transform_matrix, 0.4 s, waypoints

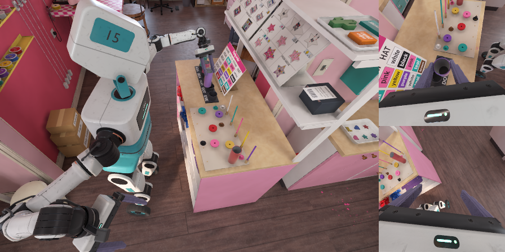R 211 -466 1191, 42 19 -89, -33 -88 -34, 128. L 455 527 1064, 34 -47 -81, -80 -60 1, 52. Base. Camera 378 -573 1878, -2 61 -80, 100 9 4
right matrix: 0.844 -0.331 0.422 0.211 -0.438 -0.879 0.188 -0.466 0.309 -0.344 -0.887 1.191; gripper: 0.128
left matrix: 0.494 -0.799 0.343 0.455 -0.647 -0.601 -0.469 0.527 0.581 0.010 -0.814 1.064; gripper: 0.052
base: 0.000 0.000 0.000

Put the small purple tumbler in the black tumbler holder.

right matrix: 0.844 -0.331 0.422 0.211 -0.439 -0.879 0.188 -0.466 0.309 -0.343 -0.887 1.191
left matrix: 0.496 -0.797 0.344 0.456 -0.649 -0.604 -0.462 0.537 0.576 0.006 -0.817 1.065; gripper: 0.042
